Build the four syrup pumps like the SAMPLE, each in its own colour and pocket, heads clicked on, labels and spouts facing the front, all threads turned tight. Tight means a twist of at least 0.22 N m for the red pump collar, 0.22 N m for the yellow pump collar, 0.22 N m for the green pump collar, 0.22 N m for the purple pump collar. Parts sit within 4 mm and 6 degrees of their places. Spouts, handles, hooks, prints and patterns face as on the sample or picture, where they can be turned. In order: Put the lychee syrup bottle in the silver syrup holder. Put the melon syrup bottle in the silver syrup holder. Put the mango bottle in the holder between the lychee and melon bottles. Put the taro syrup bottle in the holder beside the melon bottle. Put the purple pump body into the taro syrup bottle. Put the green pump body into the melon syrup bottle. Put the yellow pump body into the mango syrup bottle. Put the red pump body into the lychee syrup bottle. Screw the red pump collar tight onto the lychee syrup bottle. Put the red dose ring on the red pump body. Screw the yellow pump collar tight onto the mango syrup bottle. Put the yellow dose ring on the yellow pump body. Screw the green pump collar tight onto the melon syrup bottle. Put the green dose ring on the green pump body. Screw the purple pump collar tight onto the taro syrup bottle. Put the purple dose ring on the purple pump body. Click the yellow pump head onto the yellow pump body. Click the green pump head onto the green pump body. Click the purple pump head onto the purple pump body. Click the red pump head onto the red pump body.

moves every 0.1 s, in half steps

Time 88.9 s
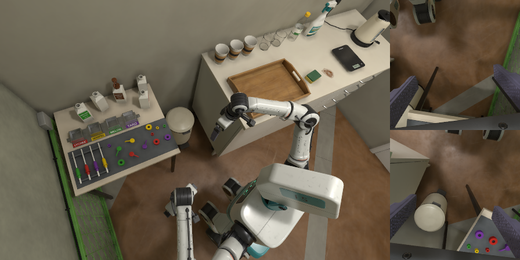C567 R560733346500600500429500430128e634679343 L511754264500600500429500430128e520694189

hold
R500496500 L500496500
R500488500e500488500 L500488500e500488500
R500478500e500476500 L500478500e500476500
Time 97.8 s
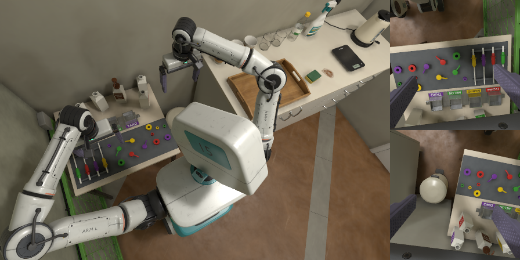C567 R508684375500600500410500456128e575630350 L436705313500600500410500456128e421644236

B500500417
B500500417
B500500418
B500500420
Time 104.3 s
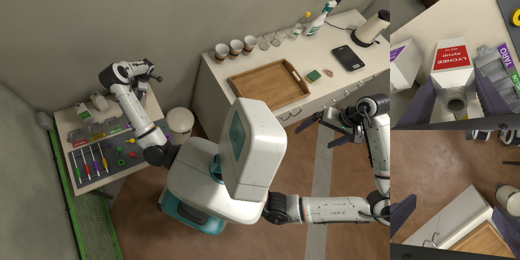C567 R640684321500600500409500541128e658646254 L446776416476597500502500400056e443663361

L428454453498530496500e432476420
L421466449498532499500e440480418
L418474449498532499500e456478423
L417482448498530499500
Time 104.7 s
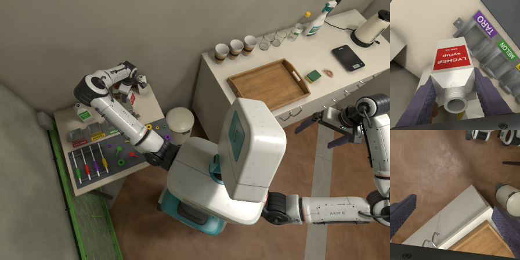C567 R640684321500600500409500541128e658646254 L429768405479598505478500403056e430658343

L415486447500530500500
L413490446500530500500
L414492444499530502500
L413496446499530502500
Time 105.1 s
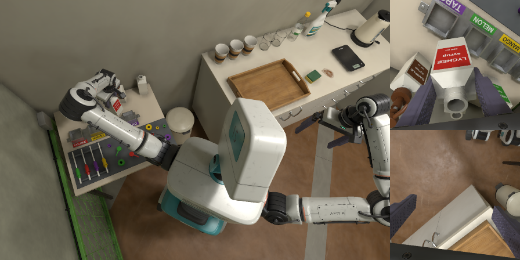C567 R640684321500600500409500541128e658646254 L410766393481598510456501410056e425654327

L413498446499530502500
L413502446500532500500
L414504444502532501500
L416506446501532503500
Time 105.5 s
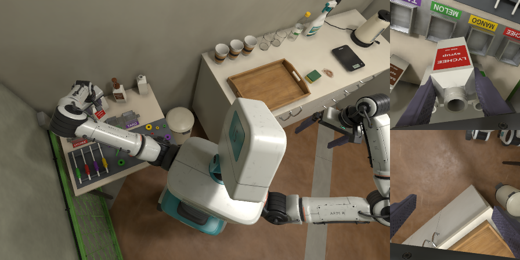C567 R640684321500600500409500541128e658646254 L391766381485598515436502423056e420656313

L416508446500530504500
L415510447501530503500
L415512447501532503500
L418518447502532504500
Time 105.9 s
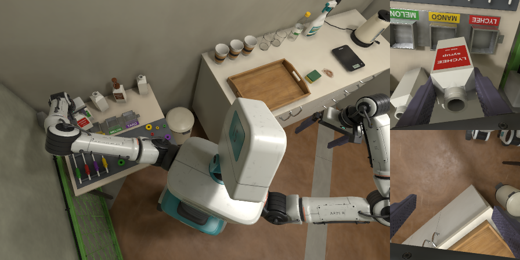C567 R640684321500600500409500541128e658646254 L373768370487597520420501441056e416665302

L425522451501530506500
L442524464501524506500
L464524478501516503500
L483514489499508502500
